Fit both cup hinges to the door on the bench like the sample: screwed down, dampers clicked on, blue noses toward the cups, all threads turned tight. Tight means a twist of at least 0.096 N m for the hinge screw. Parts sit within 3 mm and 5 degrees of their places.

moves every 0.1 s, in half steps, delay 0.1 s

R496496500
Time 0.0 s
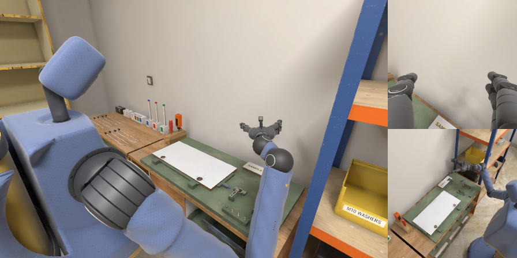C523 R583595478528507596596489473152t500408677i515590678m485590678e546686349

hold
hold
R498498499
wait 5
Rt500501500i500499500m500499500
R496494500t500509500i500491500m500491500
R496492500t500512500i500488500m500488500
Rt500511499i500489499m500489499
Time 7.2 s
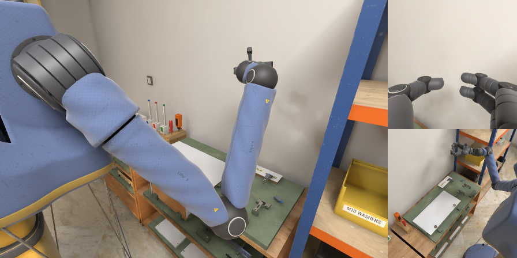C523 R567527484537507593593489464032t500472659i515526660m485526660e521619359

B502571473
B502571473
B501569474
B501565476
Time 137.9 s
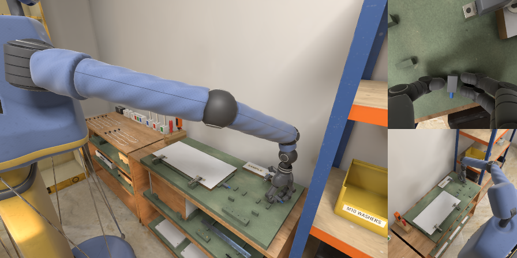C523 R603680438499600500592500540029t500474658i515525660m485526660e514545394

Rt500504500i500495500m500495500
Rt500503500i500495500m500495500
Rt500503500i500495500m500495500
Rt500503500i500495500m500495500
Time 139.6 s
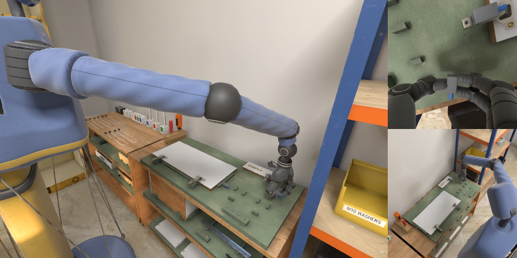C523 R602671438502600500591498542013t500481657i515516659m485517659e515538387

R449450513502472479500e478494395
R440454513503466473500e471504385
R430454516499460467500e464512387
R422458519496456463500e461510394
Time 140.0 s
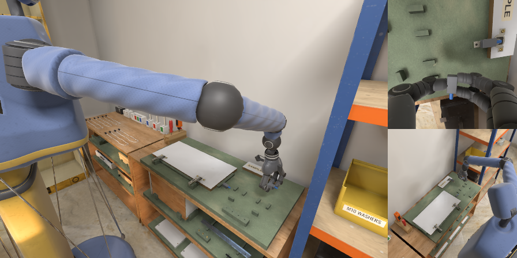C523 R592661440519598503578483560013t500481657i515516659m485517659e511533364

R416464523496452459500e463496408
R409472524493450456500
R403480524488450456500
R401484523485450454500
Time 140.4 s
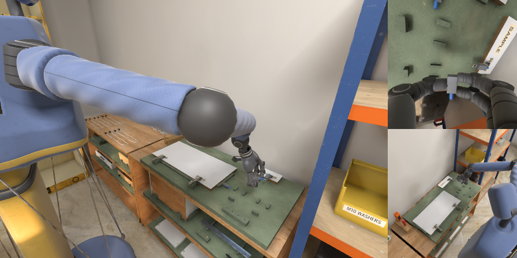C523 R575654445547588509545468583013t500481657i515516659m485517659e503533344

R398490524481450459500
R396494525476450464500e480506470
R395496527470450478500
R397500528465450496500
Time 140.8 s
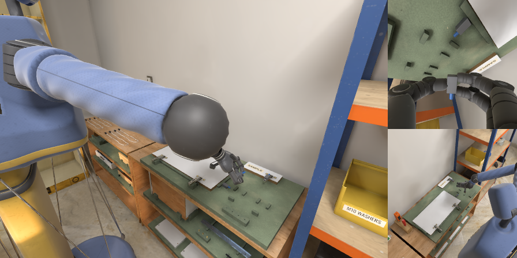C523 R554651450565575517503476597013t500481657i515516659m485517659e497534334

R402506530462448512500
R409508529461450525500e528484547
R415510527462452534500e535478561
R420510524463454541500e537478566
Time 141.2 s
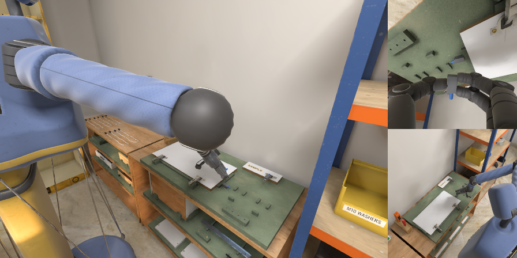C523 R534653456551584517468500595013t500481657i515516659m485517659e500532339

R421512523465454542500e535484571
R418514524467454542500e535488580
R412518528472460540500e533498581
R407518530479470539500e527504579
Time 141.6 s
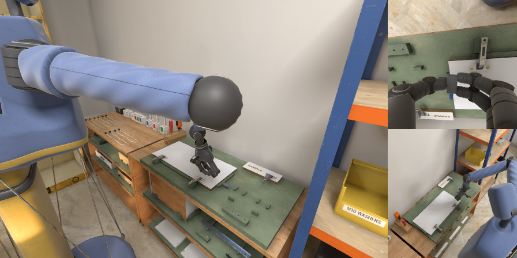C523 R516656461521598508437507577013t500481657i515516659m485517659e507529353

R411520525485484530500
R423520522489494521500
R446524514493500512500
R470528509
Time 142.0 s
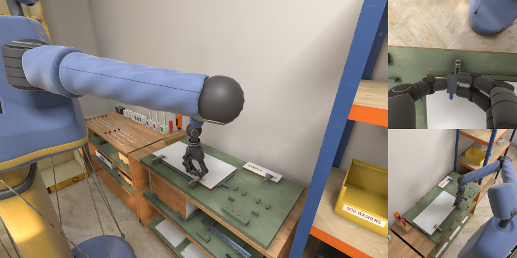C523 R499661466502600501428501570013t500481657i515516659m485517659e512531367

R486530503498500504500
R496530500
R500518500
R497506501
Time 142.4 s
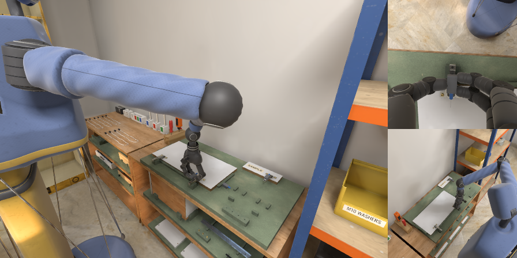C523 R497668467500600499428500570013t500481657i515516659m485517659e512535371

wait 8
R497498501
hold
hold
hold
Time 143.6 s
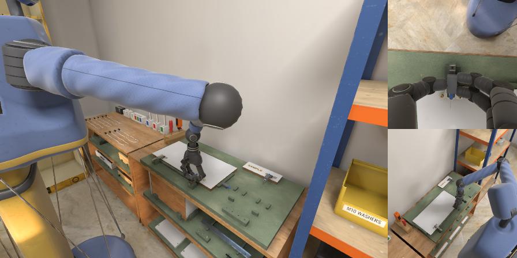C523 R497668467500600499428500570013t500481657i515516659m485517659e512536372

R500500500
R500504500501498498500
R499508502
R497510501
R497508501
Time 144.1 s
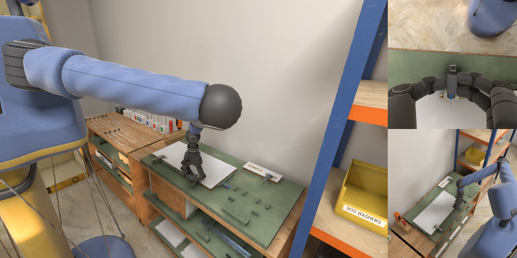C523 R497670467500600500428500569013t500481657i515516659m485517659e512536372

R498508499
R498508499
R496508500
R496508500
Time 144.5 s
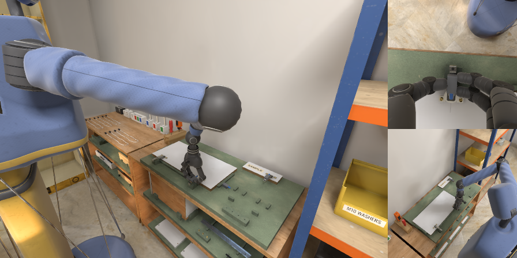C523 R497672467500600500428500569013t500481657i515516659m485517659e512538372

R497508501
hold
Rt500522487i500479488
hold
hold
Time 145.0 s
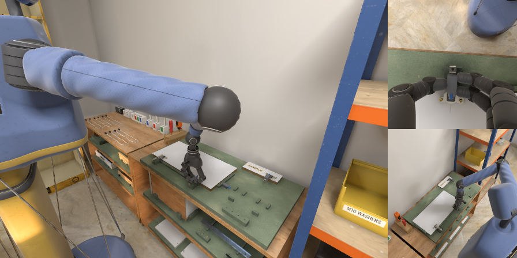C523 R497673467500600500428500569013t500481657i515516659m485517659e512538372

R496514498
R496522498e499508502
R496526498t500522486i500480490
R498530499
hold
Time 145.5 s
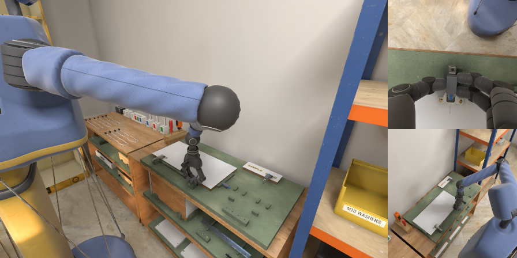C523 R497674467501600500428500569012t500481656i515516657m485516657e512538373

R498522499
R499512497
R499500497
R498494499
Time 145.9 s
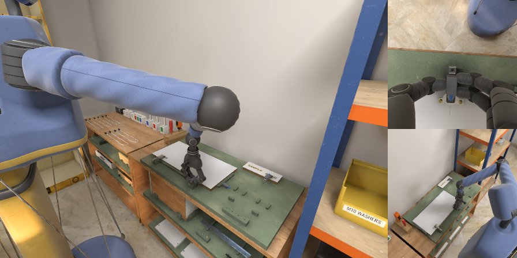C523 R497674467500600500428500569012t500481655i515516657m485516657e512538372

R498488499
hold
hold
R496490500
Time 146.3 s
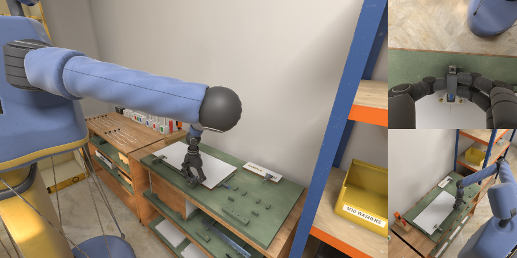C523 R497673467500600500428500569013t500481657i515516659m485516659e512538372

hold
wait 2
R497496501
R497500501t500517489i500485492m500485492
Rt500506497i500494498m500494498
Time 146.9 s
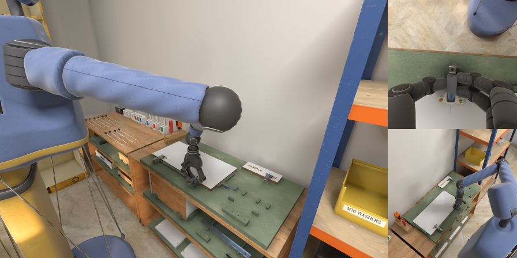C523 R497673467500600500428500569013t500481657i515516659m485516659e512538372

Rt500499500i500500501m500501500
R498500499t500498500i500502500m500502500
Rt500498500i500503500m500503500
Rt500497500i500504500m500504500
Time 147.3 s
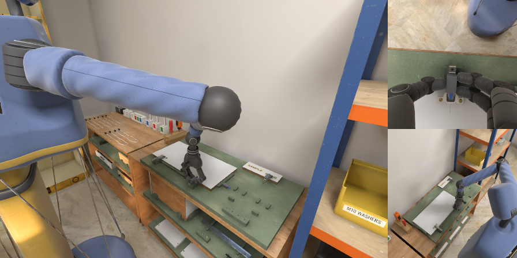C523 R497673467500600500428500569017t500478657i515518660m485518659e512538372

Rt500494500i500508500m500507500
Rt500495500
Rt500497501i500504500m500504501
hold
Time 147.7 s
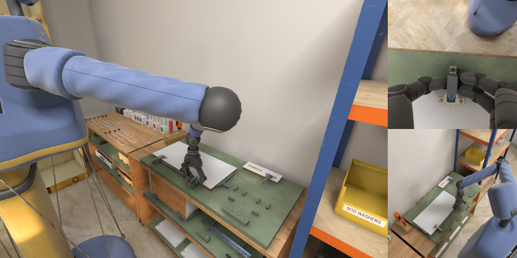C523 R497673467500600500428500569029t500473657i515525660m485525659e512538372

Rt500500501
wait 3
R497474501t500498500i500502501m500502500
R500450500500502500500
R509440499500514500500e501470483
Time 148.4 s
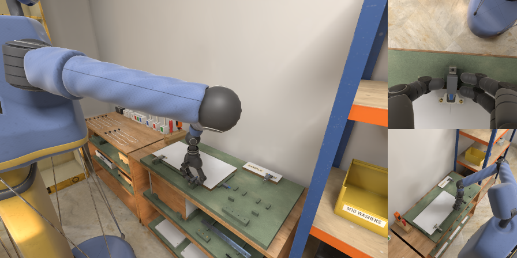C523 R497672467500600500428500569031t500472659i515526660m485526660e512537372

R522446499500528500500i500501500e500472485
R540460498500544500500e498480484
R554476497500558500500e497490486
R560486497500566500500
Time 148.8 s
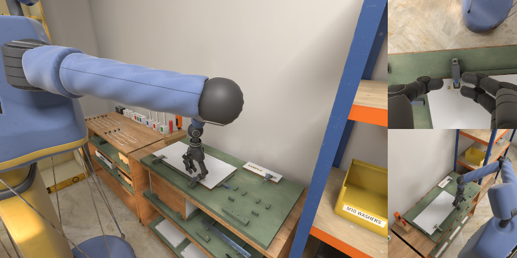C523 R502661466501600500442500582034t500471659i515527660m485527660e512532368

R560490497500568500500
R560492497500568500500
R559494495500566500500
R561496496501566498500e499500497
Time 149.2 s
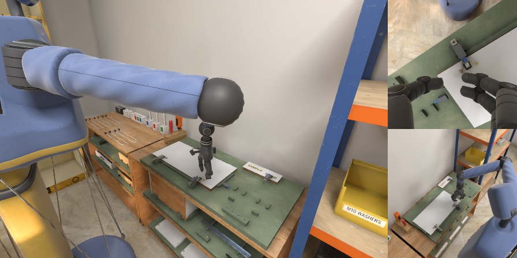C523 R515659466500600500488500599034t500471659i515527660m485527660e512532366

R560498497501566498500
R562500498501568498500
R561504496500568500500
R556504496501564498500
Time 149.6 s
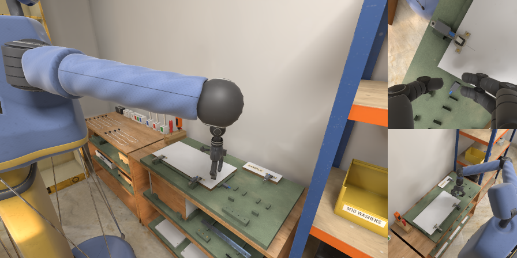C523 R529660465500600501536499593034t500471659i515527660m485527660e511533366

R549508497501558498500
R538514499499544497500
R524524499498528499500e502514516
R511532500501514498500e501516513
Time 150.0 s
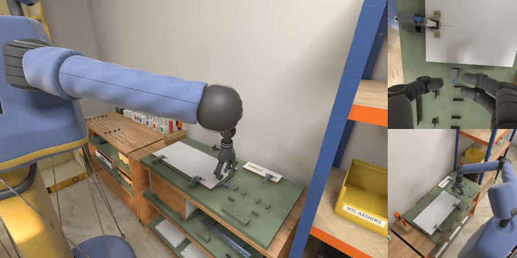C523 R540662464500600500571500570034t500471659i515527660m485527660e511536367

R502532501501504498500
R496520500
hold
hold
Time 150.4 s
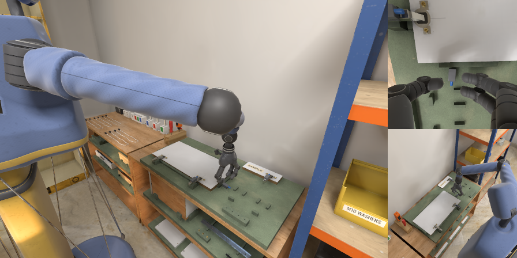C523 R542669464500600500575500566034t500471659i515527660m485527660e511539370

R498496499
hold
hold
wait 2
R498514499t500502500i500499500m500499500
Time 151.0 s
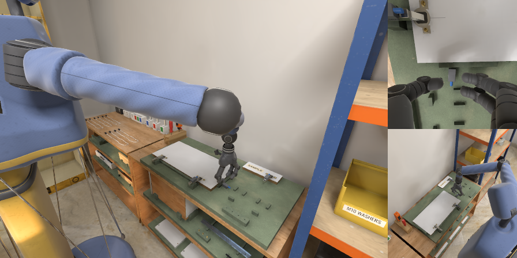C523 R542669464501600500575499566034t500471659i515527660m485527660e511539369

R498530499t500504499i500497499m500497499
R496536498t500501500i500499500m500499500
R498530499500500500500t500502499i500498499m500498499
R498528499t500502500i500498500m500498500
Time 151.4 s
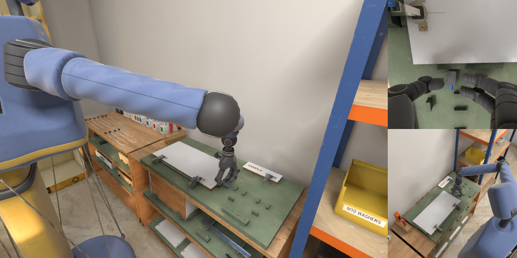C523 R542674464500600500575500566030t500473658i515526660m485526660e511541371

R497524501t500501500m500499500
R496512500t500503499i500497499m500497499
Rt500499500i500499500m500499500
Rt500502499i500498499m500498499
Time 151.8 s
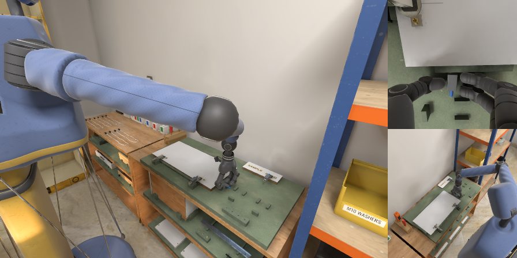C523 R542679464500600500575500566027t500475658i515524660m485524660e511544372

Rt500502500i500498500m500498500
Rt500505499i500496499m500496499
Ri500496499m500496499
Rt500504499i500496499m500496499
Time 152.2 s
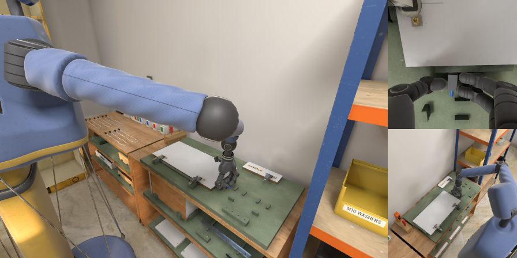C523 R542679463500600500575500566022t500477657i515522659m485522659e511544372

Rt500503499i500497499
Rt500502500i500498500m500499500
Rm500498500
Rt500502500i500498500
Rm500497500
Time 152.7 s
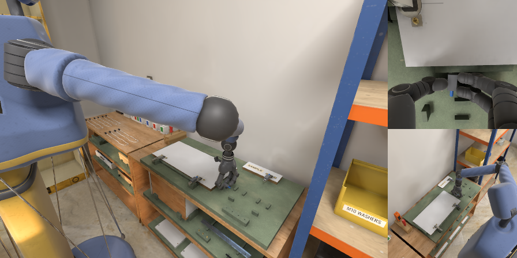C523 R542679464500600500575500566017t500480657i515519659m485519659e511544372

Rt500503499i500497500
R497498501
R498498499t500503499i500496499m500497499
R505498493t500504499m500496499
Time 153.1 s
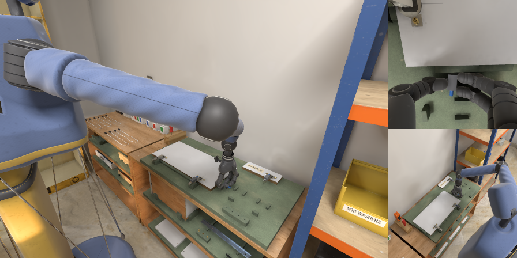C523 R542679464500600500575500566016t500480657i515518659m485518659e511544372

R509498489t500503499i500497499m500497499
R508496491t500501500i500499500m500499500
Rt500499500i500501500m500501500
Rt500498500i500503500m500503500
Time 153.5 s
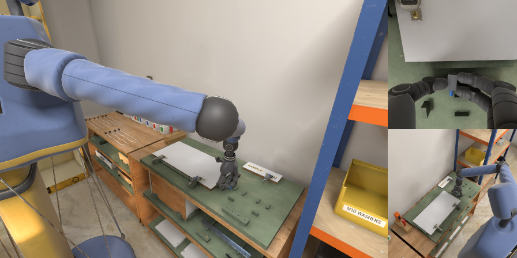C523 R544679462500600500575500566016t500480658i515518660m485518660e510544371

Rt500496500i500504500m500504500
Rt500495500i500505500m500505500
Ri500504500m500504500
Rt500497500i500503500m500503500
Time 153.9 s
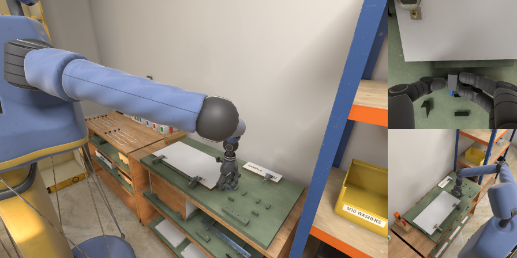C523 R544679462500600500575500566025t500475658i515523660m485523660e510544371

hold
Rt500499501
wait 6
R497504501e502502510
R497508501498502499500t500505500i500496500m500496500
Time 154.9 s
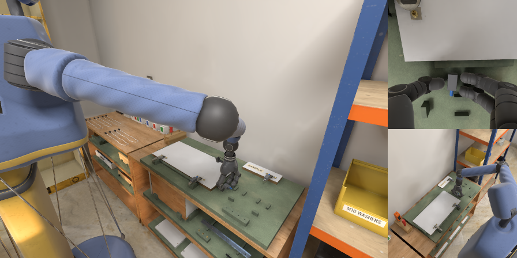C523 R544679462500600500575500566029t500473659i515525660m485525660e510544371

Rt500506500
Ri500495500m500496500
R497498501t500503500i500495500m500496500
Rt500502500i500495500m500496500
